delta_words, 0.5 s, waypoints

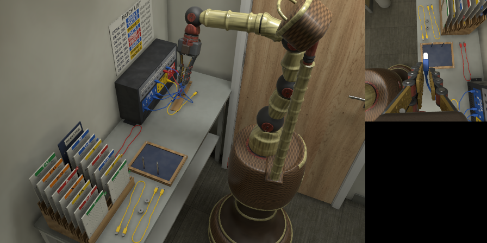R 1 1018 1282, -17 92 -35, -91 -1 42, 10. Camera 2308, 0 71 71, 100 0 0

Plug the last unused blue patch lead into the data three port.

R left 4 up 28 near 9 tipnear 2 cw 2 tipleft 1 close 10
